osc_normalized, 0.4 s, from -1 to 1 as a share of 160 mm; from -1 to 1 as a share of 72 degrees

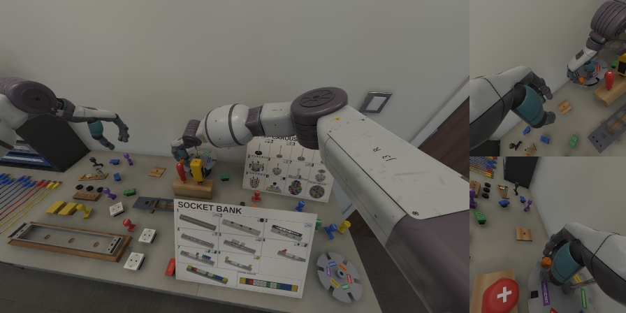R 793 273 892, 1 6 -100, 69 72 5, 35, tips 21 30 153, 34 86 155, 9 86 154. L 697 471 1087, 0 0 -100, -95 32 0, 32, tips 21 -32 153, 34 -84 155, 9 -84 154. Base. Head 0 42. Camera 194 0 1460, 74 0 -67, 0 -100 0

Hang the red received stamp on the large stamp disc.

[0.005, -0.015, 0.230, 0.000, 0.000, -0.007, 0.40, 0.000, 0.000, 0.000, 0.000, 0.000, 0.000, 0.000, 0.000, 0.000, 0.000, 0.000, 0.000, 0.000, 0.000, 0.000, 0.47, 0.000, 0.000, 0.000, 0.000, 0.000, 0.000, 0.000, 0.000, 0.000, 0.000, 0.000, 0.000, 0.000, 0.000]
